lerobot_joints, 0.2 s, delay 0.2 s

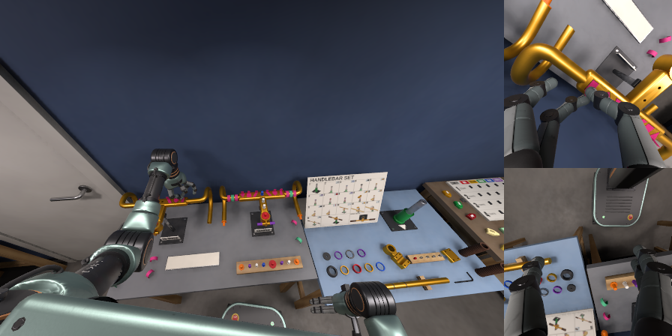R joints -40 14 128 12 -88 -85, 204 -270 944, -2 2 -100, -6 100 2, 126, tips 0 -75 146, 12 74 147, -12 74 147. L joints 27 19 73 17 -105 -48, 532 380 1024, -7 -1 -100, -74 67 5, 16, tips 0 5 144, 12 -52 147, -12 -4 143. Torso joints 932. Base. Head 6 47. Camera 132 9 1693, 68 7 -73, 11 -99 0
{"right_j1.pos": -39.6, "right_j2.pos": 14.3, "right_j3.pos": 127.7, "right_j4.pos": 12.3, "right_j5.pos": -88.0, "right_j6.pos": -84.9, "right_grip.pos": 100, "right_thumb_x.pos": 0.0, "right_thumb_y.pos": -74.9, "right_thumb_z.pos": 145.6, "right_index_x.pos": 11.5, "right_index_y.pos": 73.7, "right_index_z.pos": 146.7, "right_middle_x.pos": -11.5, "right_middle_y.pos": 73.7, "right_middle_z.pos": 146.7, "left_j1.pos": 27.1, "left_j2.pos": 19.1, "left_j3.pos": 73.4, "left_j4.pos": 17.4, "left_j5.pos": -105.4, "left_j6.pos": -47.7, "left_grip.pos": 12, "left_thumb_x.pos": 0.0, "left_thumb_y.pos": 4.6, "left_thumb_z.pos": 144.0, "left_index_x.pos": 11.5, "left_index_y.pos": -52.3, "left_index_z.pos": 147.1, "left_middle_x.pos": -11.5, "left_middle_y.pos": -3.7, "left_middle_z.pos": 142.9, "t1.pos": 931.8, "forward.pos": 0.0, "left.pos": 0.0, "turn_left.pos": 0.0, "pan.pos": 6.2, "tilt.pos": 47.1}

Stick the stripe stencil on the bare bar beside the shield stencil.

{"right_j1.pos": -39.6, "right_j2.pos": 14.3, "right_j3.pos": 127.7, "right_j4.pos": 12.3, "right_j5.pos": -88.0, "right_j6.pos": -84.9, "right_grip.pos": 100, "right_thumb_x.pos": 0.0, "right_thumb_y.pos": -74.9, "right_thumb_z.pos": 145.6, "right_index_x.pos": 11.5, "right_index_y.pos": 73.6, "right_index_z.pos": 146.8, "right_middle_x.pos": -11.5, "right_middle_y.pos": 73.6, "right_middle_z.pos": 146.8, "left_j1.pos": 26.8, "left_j2.pos": 19.0, "left_j3.pos": 73.6, "left_j4.pos": 17.3, "left_j5.pos": -105.4, "left_j6.pos": -48.3, "left_grip.pos": 1, "left_thumb_x.pos": 0.0, "left_thumb_y.pos": 4.6, "left_thumb_z.pos": 142.0, "left_index_x.pos": 11.5, "left_index_y.pos": -52.7, "left_index_z.pos": 147.1, "left_middle_x.pos": -11.5, "left_middle_y.pos": 3.6, "left_middle_z.pos": 139.6, "t1.pos": 931.8, "forward.pos": 0.1, "left.pos": 0.0, "turn_left.pos": 0.0, "pan.pos": 6.2, "tilt.pos": 47.1}
